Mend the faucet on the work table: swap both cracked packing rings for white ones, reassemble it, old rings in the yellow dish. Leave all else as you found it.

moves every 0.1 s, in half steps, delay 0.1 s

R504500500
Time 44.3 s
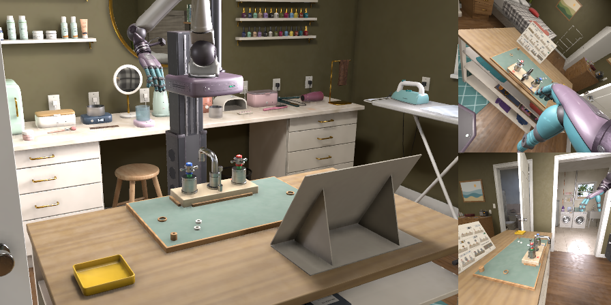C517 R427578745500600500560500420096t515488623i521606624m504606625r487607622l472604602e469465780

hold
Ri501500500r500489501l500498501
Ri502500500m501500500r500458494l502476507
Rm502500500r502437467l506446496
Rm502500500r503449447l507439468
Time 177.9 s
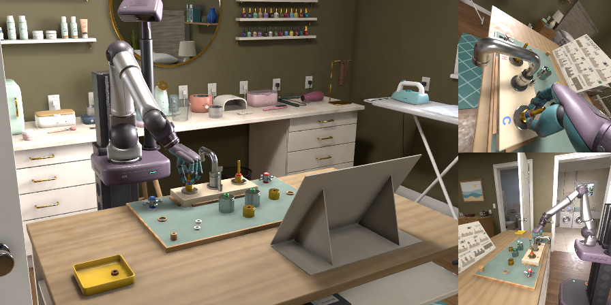C517 R468646658500600500599500487014t515530624i524559626m506558626r490540566l479539559e399543718

R496496501t501511498i499497499
R498482500i500496499m499495498r500500497l501500497
R498462500t500509498r500500497l501501498
R498438500i499495499r500500497l501501498
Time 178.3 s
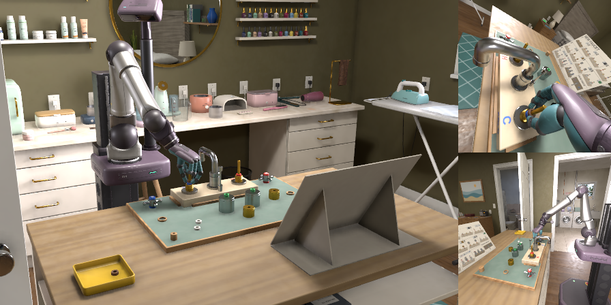C517 R468645658500600500599500487012t516533625i524561625m506560625r490540563l479539556e399543718

R499424502m500495498r500500497l500500498
R498422500
R499434502r500500497l500500498
R496454501
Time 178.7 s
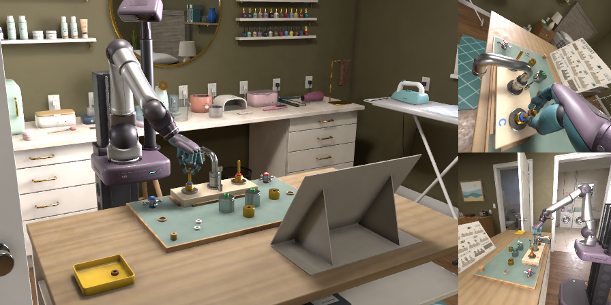C517 R468636658500600499599500487012t515533625i523561626m506560625r491540560l479540554e398542723

hold
Rr499501499l500501499
R498496500
hold
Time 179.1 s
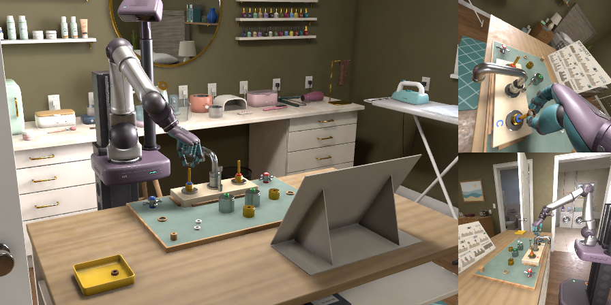C517 R467630658500600499599500487012t515533625i523561626m506560625r490540558l479540552e397541726

Rr500501499l500501499
R497500497500502500500
R488500476500510498500
R476498448498520499500r500502499
R460498407498536499500
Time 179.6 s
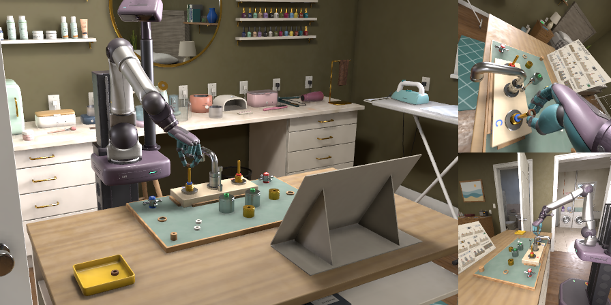C517 R467630657500600499599500485012t515533625i523561626m506560625r490541556l478542551e397541726

R448498375496548499500
R439500350495558497500
R435500341493562498500
R431498336493564496500
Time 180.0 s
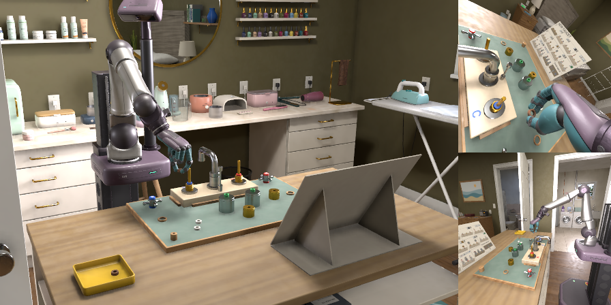C517 R460630638500600498593499462012t515533625i523561626m506560625r490543556l478542551e398542720

R431498336493566496500
R431498336493566496500
R433498335493566496500
R433498335493564496500
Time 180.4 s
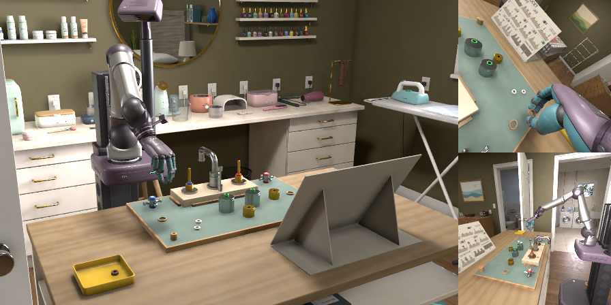C517 R450630613501600495575496434012t515533625i523561626m506560625r490543556l478542551e401545711

R433498333493564496500
R433498335494564493500
R433498333494566493500
R433498335492566494500
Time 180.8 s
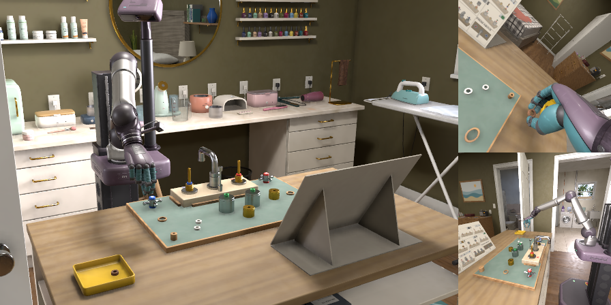C517 R440630588502600492549492413012t515533625i523561626m506560625r490543556l478542551e406551699

R433498335492566494500
R435500335492564492500
R436506337494564491500
R440524346494560491500
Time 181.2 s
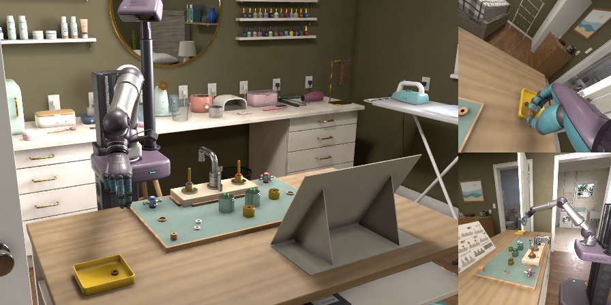C517 R431630566502599489520489403012t515533625i523561626m506560625r490543556l478542551e414564684

R445546357494556493500
R455582381494548493500
R466612408495538495500
R478622439497526495500
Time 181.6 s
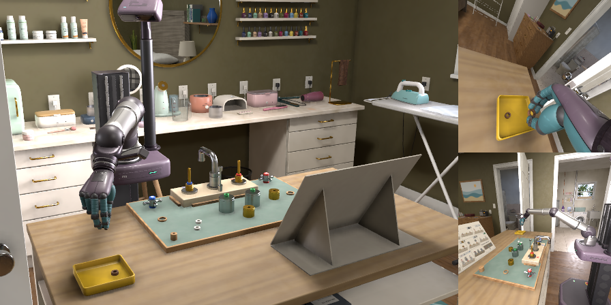C517 R422637541502599486487486402012t515533625i523561626m506560625r490543556l478542551e416586667

R487610466
R494576485
hold
R498516500
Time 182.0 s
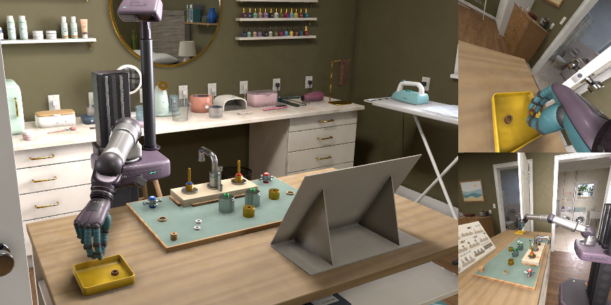C517 R420653535503599485479486403012t515533625i523561626m506560625r490543556l478542551e415603659

hold
hold
hold
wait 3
R499498504
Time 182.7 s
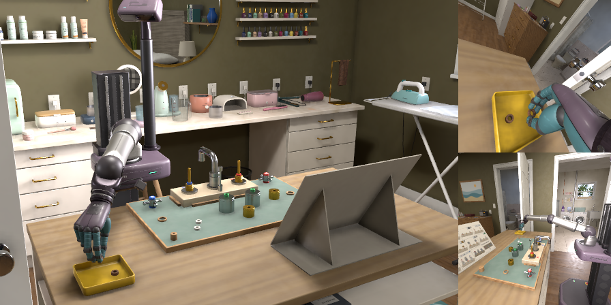C517 R420655535503599485479485403012t515533625i523561626m506560625r490543556l478542551e415604659

hold
hold
R501498504
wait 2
R492502500494502500500
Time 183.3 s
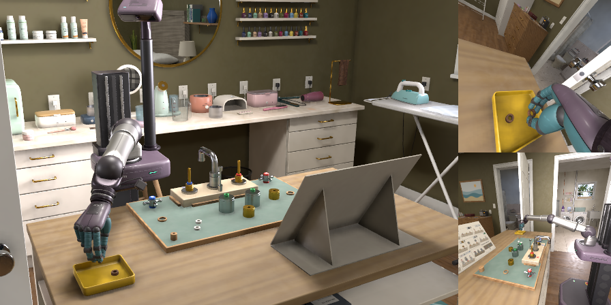C517 R420655535503599485479485403012t515533625i523561626m506560625r490543556l478542551e415604659

R484508496490502501500
R484520496488502501500
R489532499492502500500
R494542501
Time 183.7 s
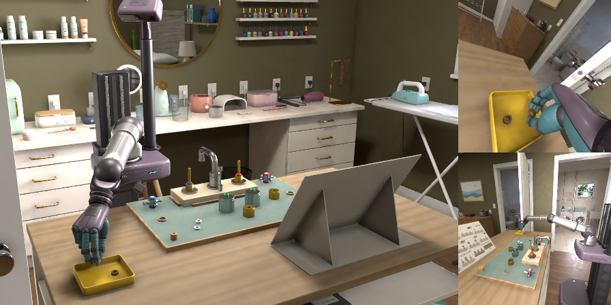C517 R418656534502598481478482404012t515533625i523561626m506560625r490543556l478542551e416602660

R496544501
R497534503
Rt501506498m500497498
R499508502t500502500i500499500m500499500
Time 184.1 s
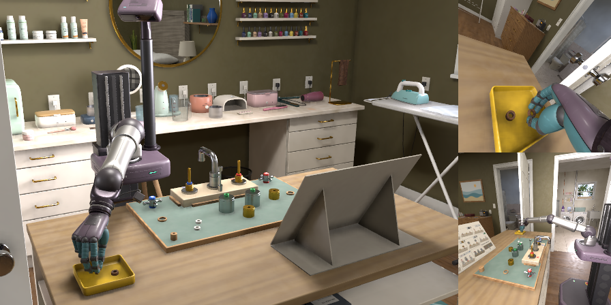C517 R418662534502598479477480405012t515533625i523561626m506560625r490543556l478542551e417604660

Rt500499500i500501500m500501500
Rt500497500i500504500m500503500
Rt500495500i500505500m500505500
Rt500493500i500507500m500507500r500498504l500499504
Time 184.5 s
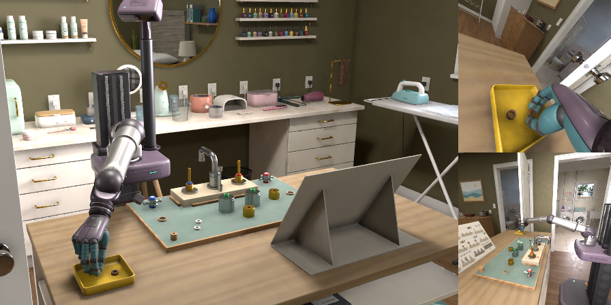C517 R418663534503598479477480405017t515531625i523563626m506562625r490543556l478542551e417604659

Rt500496500i500504500m500505500r500499504l500499503
Rm500502500r500498507l501498506
Rl500499503
Ri500499500r500500504l500500503
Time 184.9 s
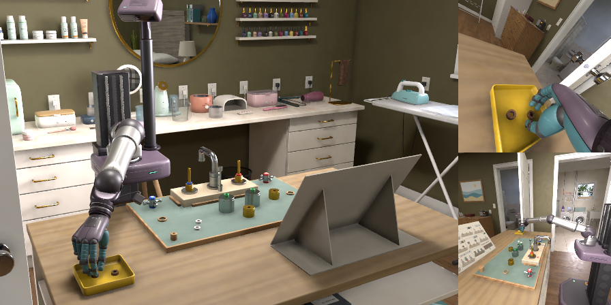C517 R418663534502598479477480405027t515526625i523568626m506568625r490541560l478540555e417604659

Rr500500502l500500502
Rr500500502
hold
Rr500500501l501500501
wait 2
R500474502
R500448502
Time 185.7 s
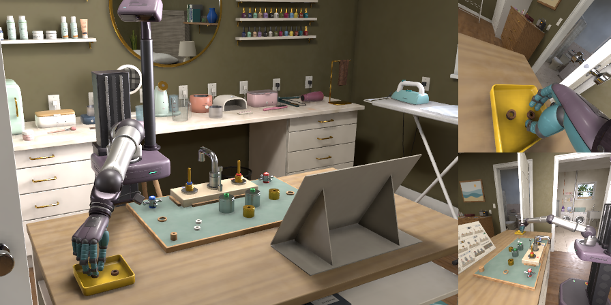C517 R418663534502598479477480405027t515526625i523567626m506567625r490541566l479540559e417604659

R500424502
R499420504
R499438502
hold
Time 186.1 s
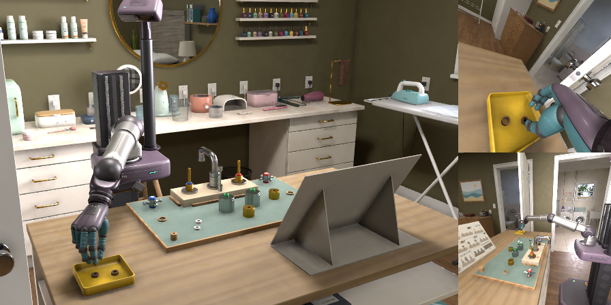C517 R418655534503598479477480405027t515526625i523567626m506567625r490541566l479540559e416601660

R499482502
hold
hold
hold
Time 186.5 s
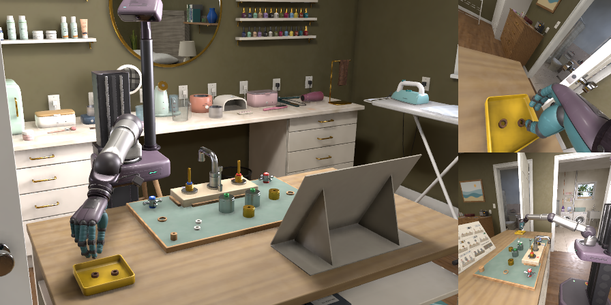C517 R417650534502598479477480405027t515526625i523567626m506567625r490541566l479540559e415600660

Ri500501500
Rt500497500i500506501m500496498
Rt500485501i498518502m499484486
Rt500472500i496530500m499479469
Rt500467498i493531497m500482458
Rt501476497i494521496m501492465
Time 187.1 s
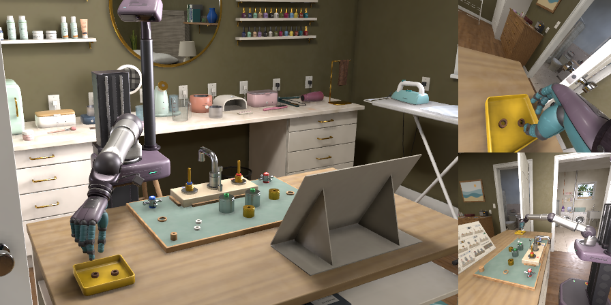C517 R418650534502598479477480405041t515512626i522585628m505551610r490541566l479540559e416600660

Ri496509497m501497484
Rm501499494
Rm500500497
Rm500501497
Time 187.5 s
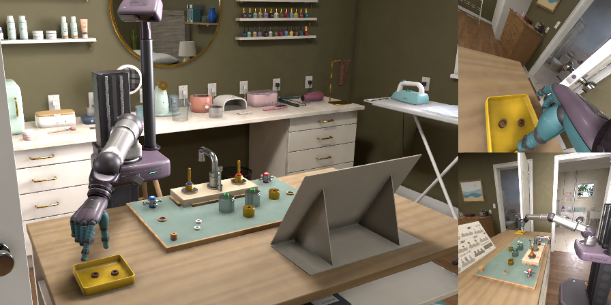C517 R418650534502598479477480405071t516489623i516605624m506543577r490541566l479540559e416600660

hold
R503498505500498500500t499510502i499490502
R518498520502492501500t499516500i499482497e519484512
R537498540504484501500t500515498i500483496
R565498570507472502500t500511493i500487488
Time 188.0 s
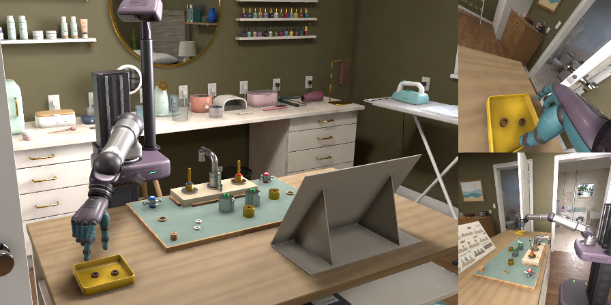C517 R419651535503598480479481404052t515500624i515591624m506544574r490541566l479540559e416599661

R591498597509462504500t501511487i501488486
R610498614512454505500t501510485i501489488
R620498624514448505500t501512489i501490494
R623498628516446504500t500505497i500502500
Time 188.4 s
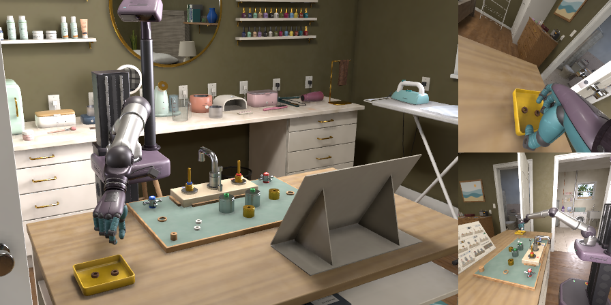C517 R429650546504599484495484401032t516513612i516576609m506544574r490541566l479540559e422586669

R626498629515446502500t500504498i500499499m500500498r500500499l500500499
R624498631515446500500t500504499i500497500m500500499r500500501l500500501
R626498631514446498500t500502498i501495499m500500501
R624498629514446498500t500503499m500500501
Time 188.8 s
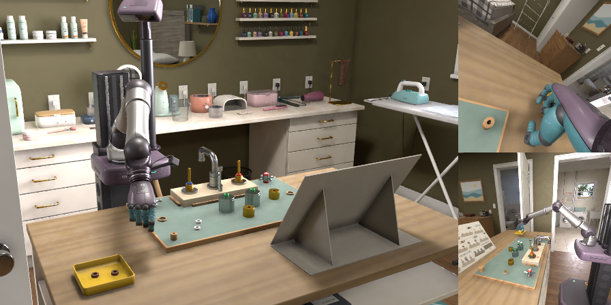C517 R450651568506600494525492404022t516521607i517572608m506544573r490541566l479539559e422573678

R621500628514446497500t500501500
R618512625512448497500t501500500i500498500m500500499r500500499l500500499
R610526616511450495500t501501500i500499500m500500499l500499500
R585544590509462496500i500498500l500500499
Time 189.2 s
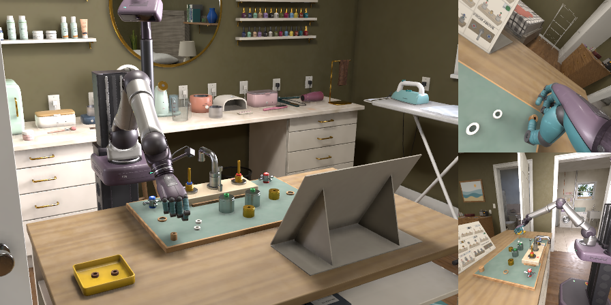C517 R467651585507600501548497412020t516522606i517570607m506544574r490541566l479539560e420566684

R554556558i500501500m500500501l500500501
R526548530503488497500m500500501
Rr500500501
hold
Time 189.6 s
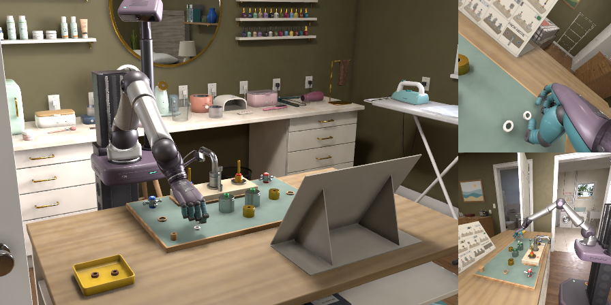C517 R478659596508600506562500421018t517524606i517570607m506544574r490541566l478539560e419566683

Rl500500499
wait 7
R498498500
hold
hold
R496512499
R496524499
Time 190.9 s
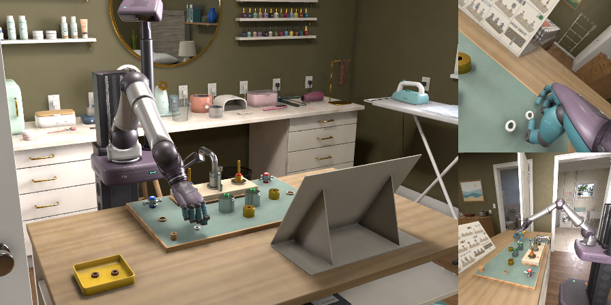C517 R478660597508599506562500422018t517524606i517570607m506544574r490541566l478539559e419567682

R496536499
R496538501
R496530501
hold
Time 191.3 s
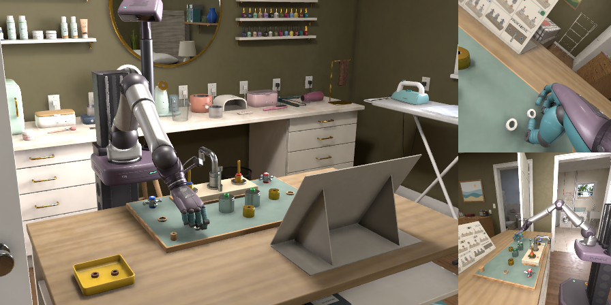C517 R478664596508599506562500422018t517524606i517570607m506544574r490541566l478539559e419569681

R498506500500500500500
R499500502
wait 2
Rt500505500i500495500
hold
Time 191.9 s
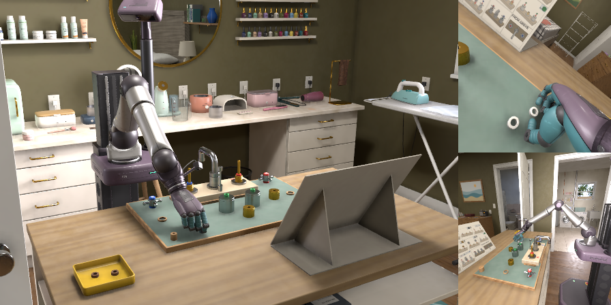C517 R478666596508599506562500422018t517524606i517570607m506544574r490541566l478539559e419570680

hold
Ri500495500
hold
Rt500498500i501495500
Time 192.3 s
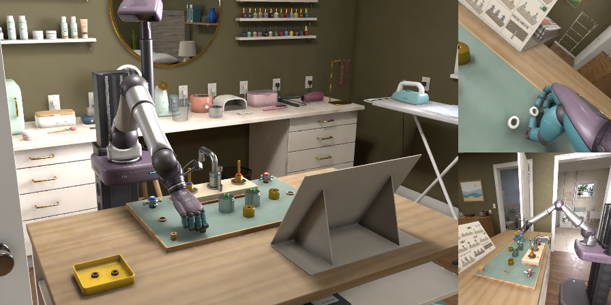C517 R478666596508599506562500422012t517527606i517565607m506544574r490541566l478539559e419569680

Rt500497500i501495500
hold
Ri500495500
Ri500495500
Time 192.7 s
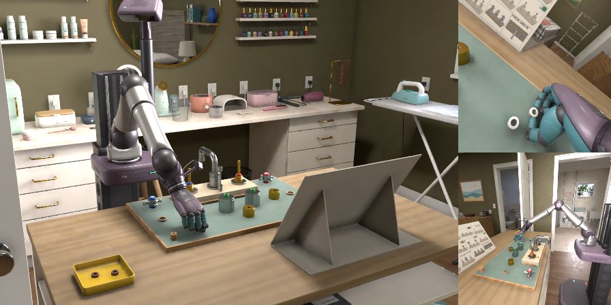C517 R478666596508599506562500422011t517526606i518560608m506544574r490541566l478539559e419570680

hold
Ri501495500
Rt500502500i500499499m500500499r500500499
Rt500504499i500497498m500500497r500500497l501500498
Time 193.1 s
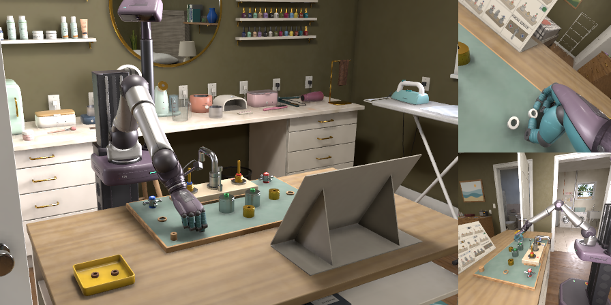C517 R478666596508599506562500422010t517525606i519557608m506544574r490541566l478539559e419569680

Ri500498498
Rt500504499i500496499m500500497r500500497l501500497
Rm500500497r500500497
Ri501496498m500500497l500500498
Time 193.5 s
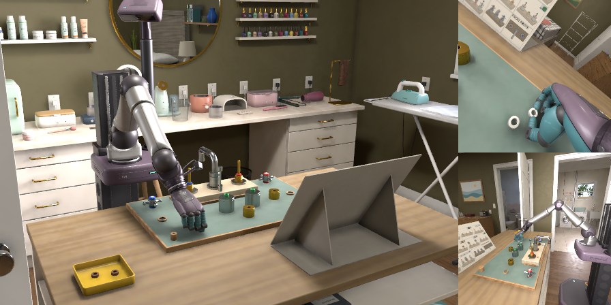C517 R478666596508599506562500422008t517527606i518557607m506544572r490541564l479539558e419569680

Rm500500497r500500497l500500498
hold
Rm500500497r500500497l500501498
R500488500
R500466500
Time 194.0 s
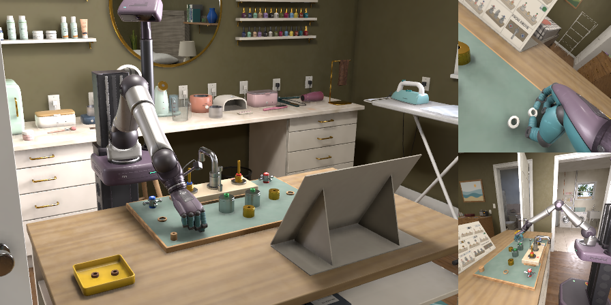C517 R478666596508599506562500422008t517528606i519557608m506544567r491540560l479540554e419569680

R499434504m500501498r499501499l500501499
R495402514t500500499i500496499m500501499
R493386529i500497499m500500501r499501501l500500501e498448558
R490380544m500499502
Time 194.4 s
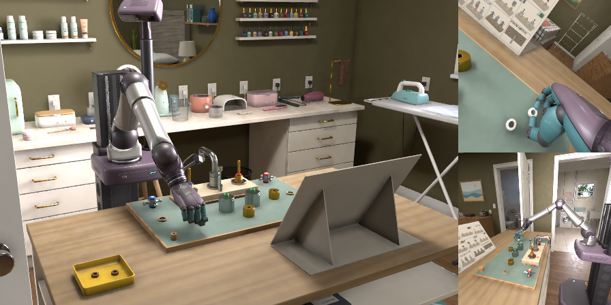C517 R478661597508599506562500422008t517528606i519558608m506544565r490541558l478541553e418566683

R488388565m500499503r500500502
R484400584m500500502
R479422602
R478442615
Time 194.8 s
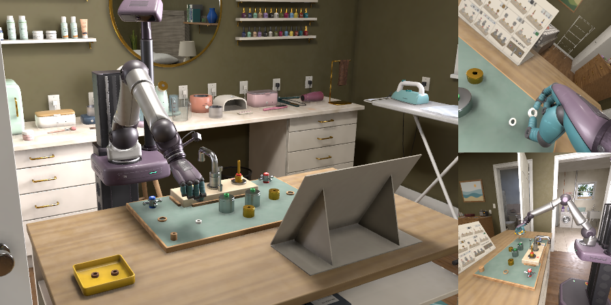C517 R476642605508599506562499422008t518527606i518557608m506543567r490541560l478541554e416557694

R476462624
R477478630
R476488632
R474494634
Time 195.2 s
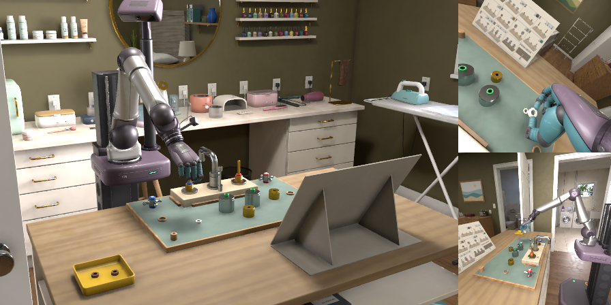C517 R473635622508599506562499422008t518527606i518557608m506544568r490541560l478541554e411547710

R474498633
R474500634
R474500624
R477500611
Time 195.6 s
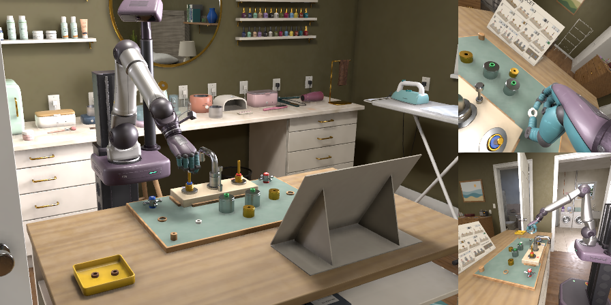C517 R470634642508599506562499422008t518527606i518557608m506544568r490541560l478541554e404542725

R482500583
R488500551
hold
hold
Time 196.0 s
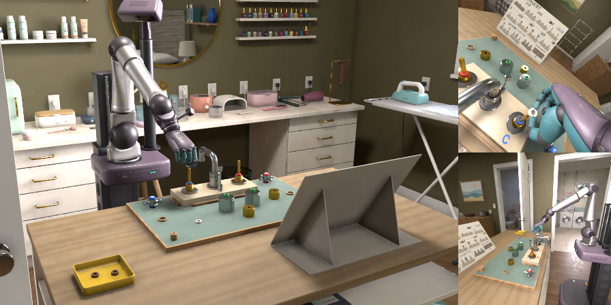C517 R467635656508599506562499422008t518527606i518557608m506544568r490541560l478541554e397540735

hold
R499498502
hold
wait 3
R499500496498500499500
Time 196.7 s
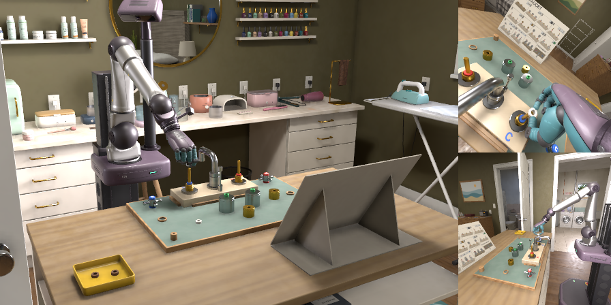C517 R467634658508599506562500422008t518527606i518557608m506544568r490541560l478541554e397540736

R500500494495500497500
R500504494
R499506496
R498508499
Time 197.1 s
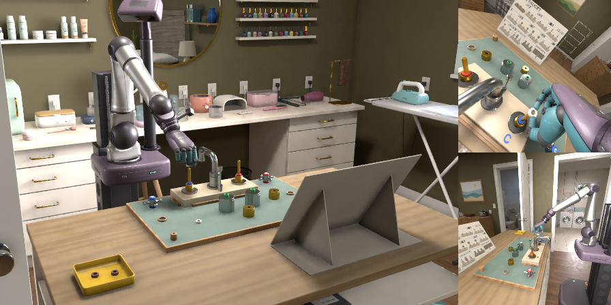C517 R467635657509599505562498422008t518527606i518557608m506544568r490541560l478541554e397540735

R498510500
R498512500
R498518500
R498532500
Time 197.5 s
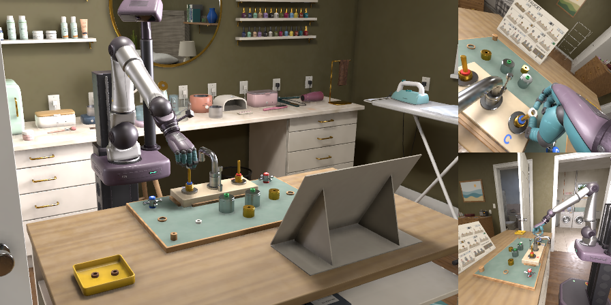C517 R467636657509599504562497422008t518527606i518557608m506544568r490541560l478541554e398540735

R498546500
R498558500t499501500i501496498l501500501
R498562500
R496554501
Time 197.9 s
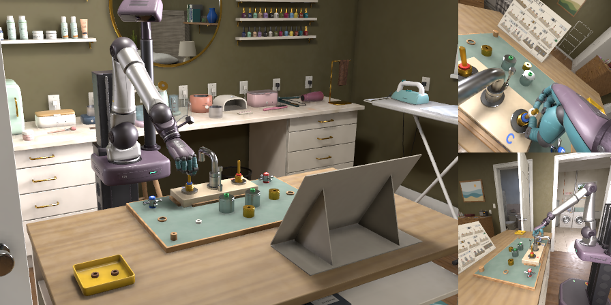C517 R467642657509599504562498422008t517527606i518557608m506544568r490541560l478541554e400541732

R497540503
hold
hold
R498502500
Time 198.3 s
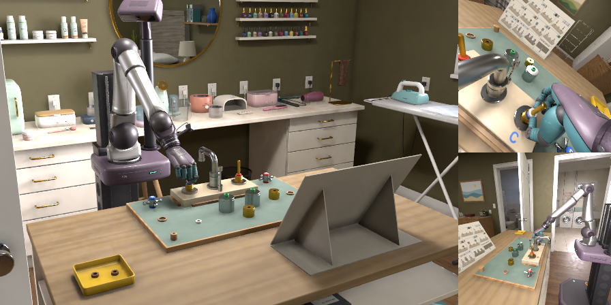C517 R467649657509599504562497422008t517527607i519557608m506544568r490541560l479541555e402541727

hold
R498500500
hold
Rt500501499i500498499
Rt500501500i500499500
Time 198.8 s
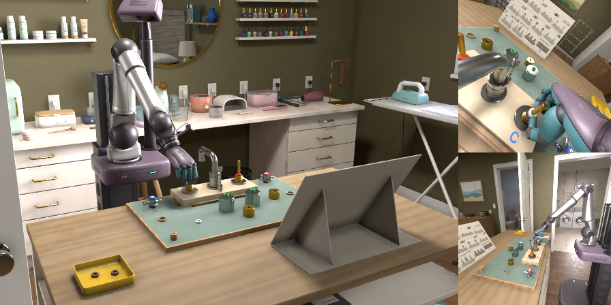C517 R467650657509599504562497422008t517527607i519557608m506544568r490541560l479541555e402541727

Rt500499500i500501500
Rt500496501i500503500
Rt499494501i499505499
Rt499491501i498513499m500500503r500500502l500500502
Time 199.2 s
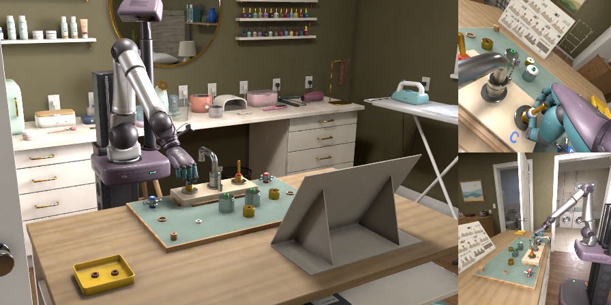C517 R467650657509599504562497422009t517527607i519558608m506544568r490541560l479541555e402541727

Rt500497499i499510499m500500505r500498503
Rt500502499i499507500m500500505r500498503
R498494500t501504499r500499503l500500502
R498474500m500500502
